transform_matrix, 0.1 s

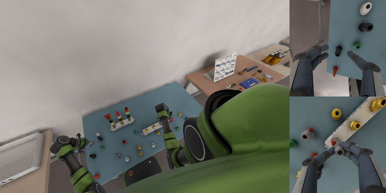R 369 -347 903, 8 11 -99, 60 79 13, 11, tips 0 -12 142, 12 15 146, -12 17 146. L 426 319 936, -1 13 -99, 6 -99 -13, 46, tips 0 32 145, 12 -31 147, -12 -31 147. Base. Camera 101 -33 1787, 55 -26 -79, -43 -90 0
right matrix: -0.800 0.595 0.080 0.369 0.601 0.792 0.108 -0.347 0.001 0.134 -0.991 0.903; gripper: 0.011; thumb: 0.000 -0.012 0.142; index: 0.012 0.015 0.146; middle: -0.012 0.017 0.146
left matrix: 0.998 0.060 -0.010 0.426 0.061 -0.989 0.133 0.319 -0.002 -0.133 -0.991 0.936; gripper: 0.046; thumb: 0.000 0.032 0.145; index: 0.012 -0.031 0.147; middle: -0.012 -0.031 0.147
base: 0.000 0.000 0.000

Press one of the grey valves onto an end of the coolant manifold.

right matrix: -0.800 0.594 0.080 0.369 0.600 0.793 0.106 -0.347 0.000 0.133 -0.991 0.905; gripper: 0.000; thumb: 0.000 0.018 0.122; index: 0.012 -0.013 0.131; middle: -0.012 -0.013 0.131
left matrix: 0.998 0.060 -0.011 0.422 0.061 -0.989 0.132 0.315 -0.003 -0.133 -0.991 0.935; index: 0.012 -0.031 0.146; middle: -0.012 -0.031 0.146
